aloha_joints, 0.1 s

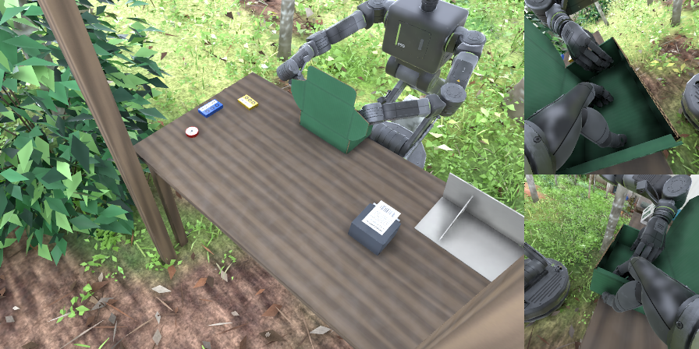R joints 80 20 -52 46 102 -101 -59, 560 -126 836, -36 7 -93, -4 100 9, 15, tips 18 34 124, 21 64 125, 5 64 125, -12 65 121, -28 68 109. L joints 89 20 -80 54 115 -73 -54, 594 49 817, -15 -3 -99, -8 100 -2, 74, tips 16 -1 124, 21 -90 125, 5 -90 124, -12 -91 122, -28 -93 108. Torso joints 187. Base. Camera 1620 612 1898, -44 -46 -77, -72 70 -1
[1.561, 0.342, -1.398, 0.950, 2.000, -1.273, -0.942, 0.77, 0.016, -0.001, 0.124, 0.021, -0.090, 0.125, 0.005, -0.090, 0.124, -0.012, -0.091, 0.122, -0.028, -0.093, 0.108, 1.398, 0.344, -0.902, 0.809, 1.784, -1.769, -1.037, 0.16, 0.018, 0.034, 0.124, 0.021, 0.064, 0.125, 0.005, 0.064, 0.125, -0.012, 0.065, 0.121, -0.028, 0.068, 0.109, 0.187, 0.000, 0.000, 0.000]

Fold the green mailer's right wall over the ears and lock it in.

[1.541, 0.341, -1.401, 0.939, 2.000, -1.270, -0.958, 0.74, 0.015, -0.004, 0.125, 0.021, -0.090, 0.125, 0.004, -0.090, 0.125, -0.012, -0.091, 0.122, -0.028, -0.093, 0.108, 1.402, 0.351, -0.897, 0.828, 1.784, -1.768, -1.028, 0.24, 0.016, 0.028, 0.124, 0.021, 0.066, 0.125, 0.005, 0.066, 0.125, -0.012, 0.066, 0.122, -0.028, 0.070, 0.109, 0.186, 0.000, 0.000, 0.000]
